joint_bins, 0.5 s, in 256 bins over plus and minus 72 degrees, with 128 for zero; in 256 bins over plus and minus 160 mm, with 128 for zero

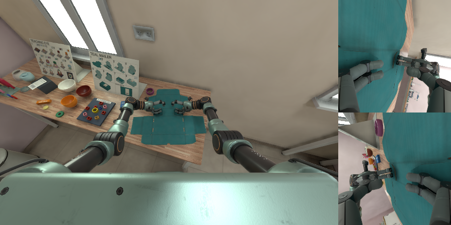R joints 32 0 40 66 -72 79, 601 -32 53, 18 87 -45, -9 -45 -89, 43, tips 0 -31 129, 12 29 130, -12 29 130. L joints 31 1 42 67 -72 80, 600 45 53, 19 -87 -46, 10 -44 89, 43, tips 0 31 129, 12 -29 131, -12 -29 130. Torso joints 741. Base. Head 0 57. Camera 122 0 738, 54 0 -84, 0 -100 0

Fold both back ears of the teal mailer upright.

127 130 141 115 117 138 90 128 128 128 128 128 128 128 128 129 127 130 141 116 118 138 90 128 128 128 128 127 127 128 127 129 128 128 128 128 128 128
